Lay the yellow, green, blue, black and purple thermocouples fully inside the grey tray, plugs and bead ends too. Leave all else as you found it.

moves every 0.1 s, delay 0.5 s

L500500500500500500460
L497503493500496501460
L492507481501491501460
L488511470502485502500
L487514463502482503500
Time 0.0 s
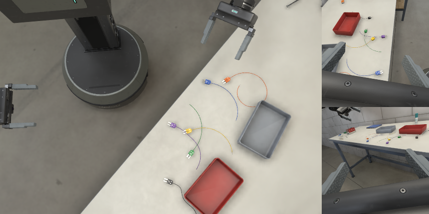C578 R399717296600507503503500400110e290738335 L543700333462550422424531557110e552664451

L486515461502480503500
L485515461501480503460
L485514461501480503460
L485515461501480503460
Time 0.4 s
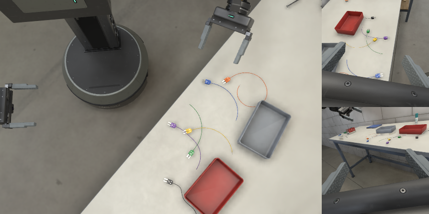C578 R399717296600507503503500400110e290738335 L540703326470550419418529549110e554665446

L485516461501480503474
L485516462501480503500
L488512468500483503500e504542406
L492507476499487502500e496529425
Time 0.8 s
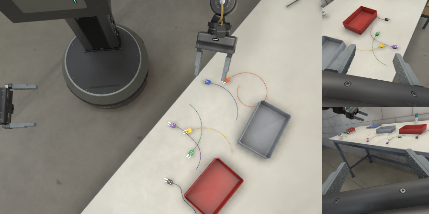C578 R399717296600507503503500400110e290738335 L534709310491551415406524525058e564668428

L495504484499491501500e493513444
Re499501500 L495505487500492500500e492500455
L495505486500492500500e491485460
Re500496503 L494505486501493501500e490472464
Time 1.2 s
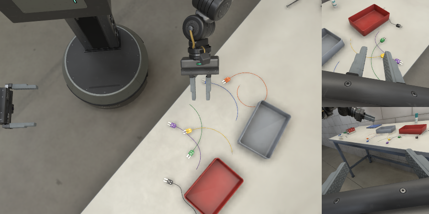C578 R399717296600507503503500400110e290738335 L528715295510553416402518500032e570683392

L494507486500492501500e486465463
L495506484500491501500e482458460
L495505483500491501500e476453458
L495507484501491501500e471457457
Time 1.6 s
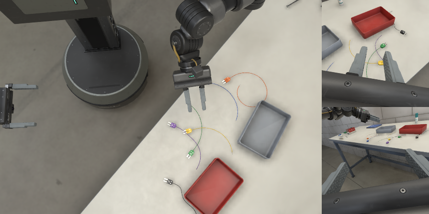C578 R399716296600507503503500400110e289738335 L526717289519552417402517488032e567684373

L494508482501489502500e461457451
L490512473500485502500e443454437
L487514466499482503500e425457432
L485514462499480503500e417467438
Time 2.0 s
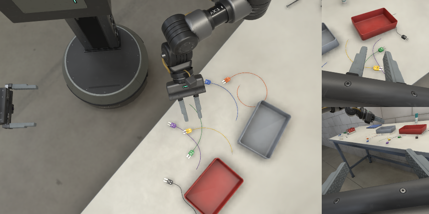C578 R399717296600507503503500400110e290739335 L523720282527552419404515477032e560668357

L485514462499480503500e421481449
L485516463499479503500e423494456
L485517464498480503500e434506464
L483517463498480503500e443519469
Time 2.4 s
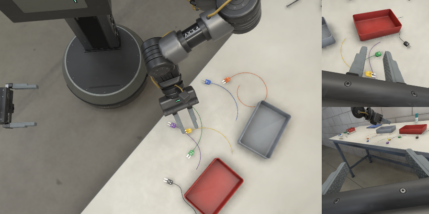C578 R400717296600507503503500400110e290738335 L520724272540553425409512459032e538650334

L483519463498480503500e450530473
L483523463498480503500
L484526465498481503500
L486528472499485503500
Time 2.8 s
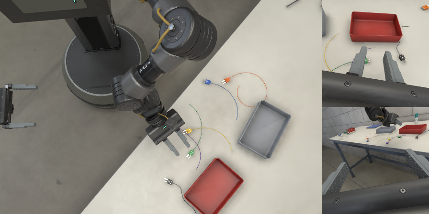C578 R399717296600507503503500400110e290738335 L514730256558552438424507435032e508646316

L490526481499490502500
L495517492499495501500
L499508499500498501500
hold
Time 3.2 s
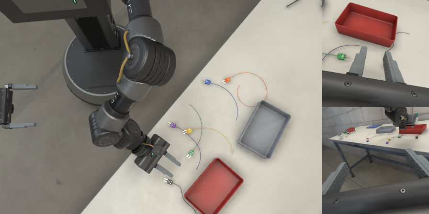C578 R399717296600507503503500400110e290739335 L508737241572553454445502416032e487661306

hold
hold
hold
L503511497502496505500
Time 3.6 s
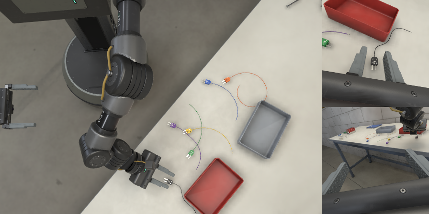C578 R399717296600507503503500400110e290738335 L505744236575553461454500411032e478671303

L505520493504492508500
L505524493504492507500
L502520496502496504500
L501511499
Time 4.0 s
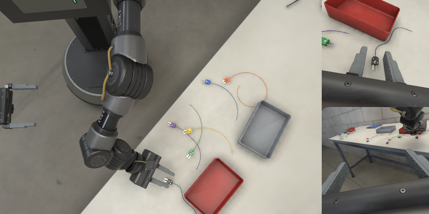C578 R399717296600507503503500400110e290739335 L505744236575554461454500411032e478671303

L500503500500500501500
hold
hold
hold
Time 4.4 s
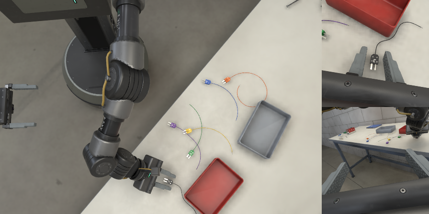C578 R399717296600507503503500400110e290739335 L507753233573562471462501407032e475681303

L500500500500500500468
hold
hold
hold
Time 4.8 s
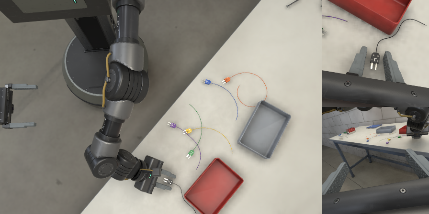C578 R399717296600507503503500400110e290739335 L507753233572563471462500407032e475681303

hold
hold
hold
hold
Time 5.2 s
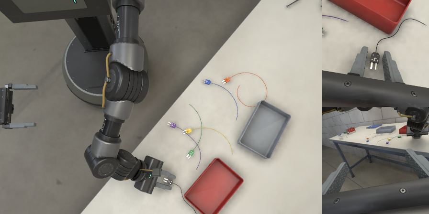C578 R399717296600507503503500400110e290739335 L507753233572563471462500407016e475681303

R500498500 L500498500
R500494500e500494500 L500494500e501496500
R500489500e500488501 L500489500e501490500
R500483501e500482501 L501483501e500483500
R500478501e500479500 L500478501e500478500
R500473501e500476498 L500473500e501474500
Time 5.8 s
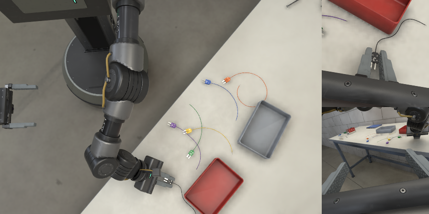C578 R399717296600507503503500400110e290738334 L507753233572563471462500407015e475681303

R500472500e500475497 L500472500e501474500
R500475500e500476498 L500475500e501476500
R500478500e500478500 L500477500e500478500
R500478500e500478500 L500478500e500478500
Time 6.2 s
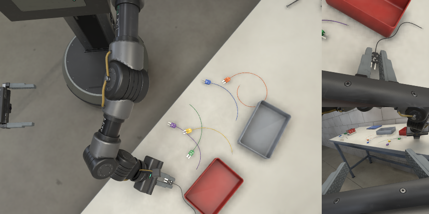C578 R399711296600507503503500400110e290732335 L507748233572562471462500407015e475675303

R500479500e500479501 L500479501e500479500
R500479500e500479500 L500479501e500479500
R500480500e500479500 L501479500e500479500
R500479500e500479500 L501478500e500479500
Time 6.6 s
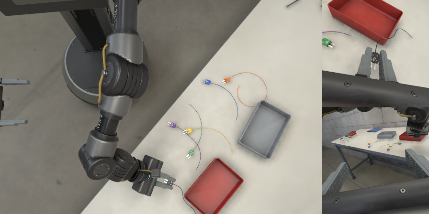C578 R399700296600507503503500400110e290722334 L507737233572563471462500407015e475665303

R500480501e500479501 L500480500e499480500
R500478501e500478500 L500478500e499478500
R500478500e500478500 L500478500e500478500
R500477500e500478500 L500477500e500478500
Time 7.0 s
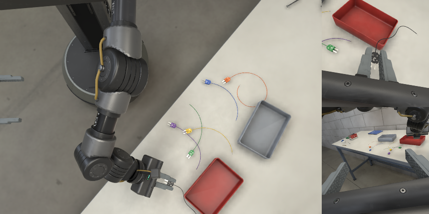C578 R399692296600507503503500400110e290713334 L507728233572562471462500407015e476656303

R501479500e500479500 L500479501e500479500
R501479500e500479500 L500479500e500479500
R500479500e500479500 L500479500e500480500
R500481500e500480502 L500481500e499481500
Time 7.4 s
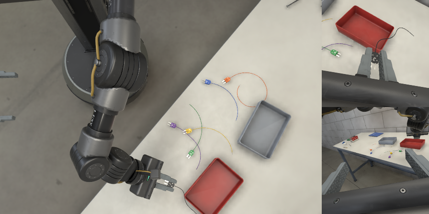C578 R399683296600507503503500400110e289704334 L507719233572562471463500407015e475647303

R500486501e500482503 L500486501e498485500
R500492501e500489502 L500493501
R500497500 L500498500
hold
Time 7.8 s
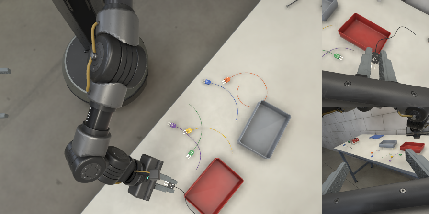C578 R399674296600507503503500400110e290696334 L507711233572563471462500407015e475638303

hold
hold
hold
hold
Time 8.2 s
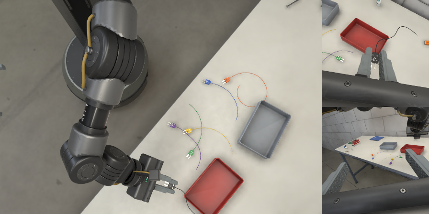C578 R399669297600507503503500400110e290691335 L507706234572563471463500407015e475634303

hold
hold
L511502508500502500500
L523504517500505500500
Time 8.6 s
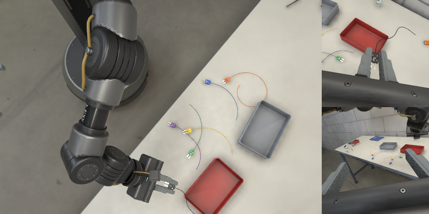C578 R399669296600507503503500400110e290691335 L507706233572563471462500407015e475634303

L536507526500509500500
L542509531500510501500
L545510534501511501500e570486519
L543510534501511501500e573495526
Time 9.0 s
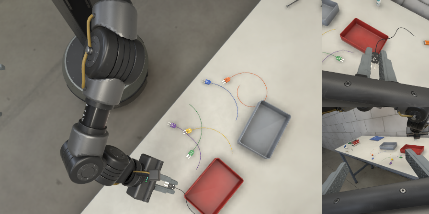C578 R399669296600507503503500400110e290691335 L507706233572562471462500407015e478633303

L543510534501511500500e576505534
L543510533501511500500e575512541
L544510533501511500500e575518551
L544510533500511501500e574520561
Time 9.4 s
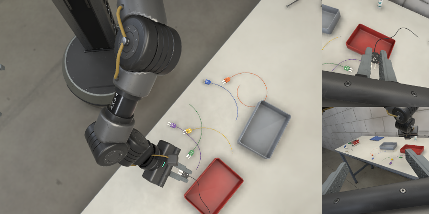C578 R399669296600507503503500400110e290691335 L522709244568562462451500413015e504625308

L544509533500511500500e566517568
L544509534500512500500e560515576
L543509534500512500500e550515581
L543509533500512500500e541515581
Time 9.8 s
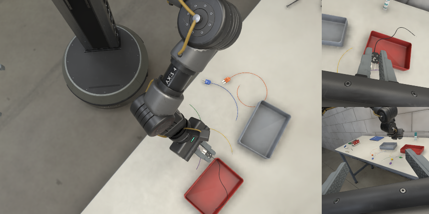C578 R399669296600507503503500400110e290691335 L539713258561563453438502422015e535629324

L544509533500512500500e531513578
L544510533500512500500e521510570
L544510533500512500500
L543509533500512500500
